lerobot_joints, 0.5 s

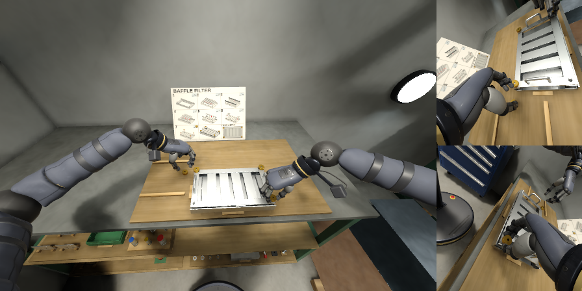R joints 79 68 -89 117 111 -58 -52, 404 -196 926, 0 1 -100, -4 100 1, 18, tips 16 30 124, 24 63 126, 6 63 125, -10 43 56, -22 42 51. L joints 63 48 -59 107 80 -69 -7, 520 134 964, 0 1 -100, -51 86 1, 32, tips 15 -23 125, 24 -70 126, 6 -70 125, -10 -40 66, -21 -39 60. Torso joints 680. Base. Camera 134 0 1400, 76 0 -65, -1 -100 0
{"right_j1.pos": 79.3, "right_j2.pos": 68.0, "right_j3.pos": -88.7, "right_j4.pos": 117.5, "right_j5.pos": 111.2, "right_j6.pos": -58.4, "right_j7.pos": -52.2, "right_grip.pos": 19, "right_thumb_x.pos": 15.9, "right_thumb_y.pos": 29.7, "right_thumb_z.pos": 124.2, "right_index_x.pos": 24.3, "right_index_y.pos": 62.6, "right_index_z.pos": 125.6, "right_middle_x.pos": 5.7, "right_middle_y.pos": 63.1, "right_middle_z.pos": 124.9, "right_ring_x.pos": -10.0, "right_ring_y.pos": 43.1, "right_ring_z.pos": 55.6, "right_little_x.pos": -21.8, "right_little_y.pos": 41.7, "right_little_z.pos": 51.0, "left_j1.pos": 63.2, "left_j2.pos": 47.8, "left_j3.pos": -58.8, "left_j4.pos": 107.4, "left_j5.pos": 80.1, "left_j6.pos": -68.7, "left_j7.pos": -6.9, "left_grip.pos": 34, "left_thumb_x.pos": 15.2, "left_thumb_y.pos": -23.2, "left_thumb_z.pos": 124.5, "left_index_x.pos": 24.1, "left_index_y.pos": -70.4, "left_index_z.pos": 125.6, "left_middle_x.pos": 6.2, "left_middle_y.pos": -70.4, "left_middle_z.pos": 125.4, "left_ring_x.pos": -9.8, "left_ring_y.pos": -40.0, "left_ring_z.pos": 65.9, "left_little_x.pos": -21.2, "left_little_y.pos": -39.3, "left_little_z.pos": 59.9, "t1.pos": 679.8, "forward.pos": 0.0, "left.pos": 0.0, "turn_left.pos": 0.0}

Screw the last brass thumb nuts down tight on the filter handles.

{"right_j1.pos": 79.2, "right_j2.pos": 68.0, "right_j3.pos": -88.7, "right_j4.pos": 117.4, "right_j5.pos": 111.3, "right_j6.pos": -58.4, "right_j7.pos": -52.3, "right_grip.pos": 4, "right_thumb_x.pos": 15.9, "right_thumb_y.pos": 43.7, "right_thumb_z.pos": 120.2, "right_index_x.pos": 22.4, "right_index_y.pos": 54.9, "right_index_z.pos": 122.8, "right_middle_x.pos": 6.2, "right_middle_y.pos": 56.9, "right_middle_z.pos": 122.8, "right_ring_x.pos": -10.2, "right_ring_y.pos": 43.4, "right_ring_z.pos": 55.4, "right_little_x.pos": -21.4, "right_little_y.pos": 41.7, "right_little_z.pos": 51.0, "left_j1.pos": 57.8, "left_j2.pos": 46.4, "left_j3.pos": -61.2, "left_j4.pos": 103.7, "left_j5.pos": 63.4, "left_j6.pos": -62.5, "left_j7.pos": 10.5, "left_grip.pos": 33, "left_thumb_x.pos": 15.3, "left_thumb_y.pos": -23.1, "left_thumb_z.pos": 124.5, "left_index_x.pos": 24.1, "left_index_y.pos": -70.6, "left_index_z.pos": 125.6, "left_middle_x.pos": 6.2, "left_middle_y.pos": -69.9, "left_middle_z.pos": 125.7, "left_ring_x.pos": -9.5, "left_ring_y.pos": -39.9, "left_ring_z.pos": 66.5, "left_little_x.pos": -20.9, "left_little_y.pos": -39.3, "left_little_z.pos": 60.0, "t1.pos": 679.8, "forward.pos": 0.0, "left.pos": 0.0, "turn_left.pos": 0.0}
